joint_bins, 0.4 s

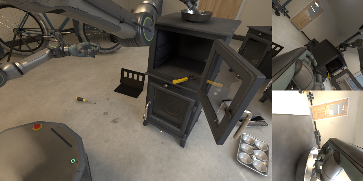R joints 59 11 73 -25 -82 -17, 886 -338 825, 17 -71 -69, 98 12 12, 1, tips 21 41 128, 22 67 131, 8 54 75, -12 51 67, -26 49 61. L joints 5 4 96 86 -52 14, 580 72 602, 0 -100 0, -100 0 1, 19, tips 20 -30 128, 20 -82 130, 7 -51 88, -12 -48 78, -26 -47 71. Torso joints 461. Camera 55 -580 921, 66 46 -59, 59 -81 3

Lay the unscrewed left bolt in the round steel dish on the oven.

127 127 127 127 129 129 1 128 128 128 128 128 128 128 128 128 128 128 128 128 128 128 128 128 128 128 128 128 44 128 128 128 128 128 128 128 128 128 128 128 128 128 128 128 128
